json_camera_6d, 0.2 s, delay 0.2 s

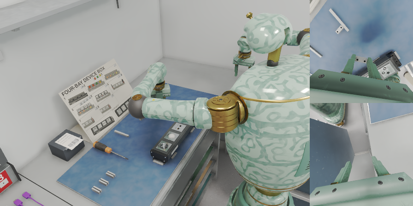R 514 -164 1565, 8 82 56, -85 -24 47, 61. L 25 21 1369, 8 82 56, 99 -12 4, 34. Base. Camera 904, -8 -82 -56
{"right": {"position": [0.514, -0.164, 1.565], "rotation": [-0.525, 0.518, -0.675, -0.847, -0.240, 0.475], "gripper": 0.061}, "left": {"position": [0.025, 0.021, 1.369], "rotation": [-0.096, -0.557, 0.825, 0.993, -0.116, 0.037], "gripper": 0.034}, "base": [0.000, 0.000, 0.000]}

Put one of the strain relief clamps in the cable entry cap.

{"right": {"position": [0.514, -0.164, 1.565], "rotation": [-0.525, 0.518, -0.675, -0.847, -0.240, 0.474], "gripper": 0.061}, "left": {"position": [0.137, 0.018, 1.386], "rotation": [0.389, -0.547, 0.742, 0.918, 0.160, -0.363], "gripper": 0.001}, "base": [0.000, 0.000, 0.000]}
